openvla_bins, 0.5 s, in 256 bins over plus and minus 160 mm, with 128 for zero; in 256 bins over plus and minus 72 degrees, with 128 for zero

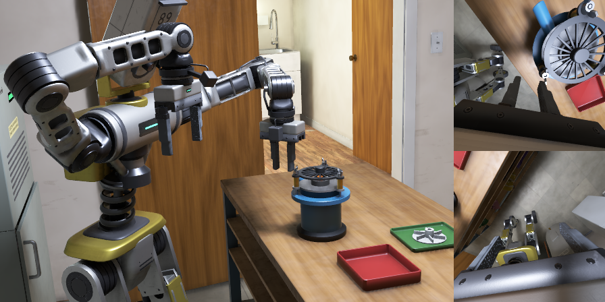R -90 -19 1180, 6 97 25, -44 25 -86, 110. L 150 39 1532, 6 96 26, 82 10 -56, 34. Base. Camera 1497, -6 -97 -25

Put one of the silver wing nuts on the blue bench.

128 128 128 128 128 128 255 148 125 134 128 128 128 79 128 128 128
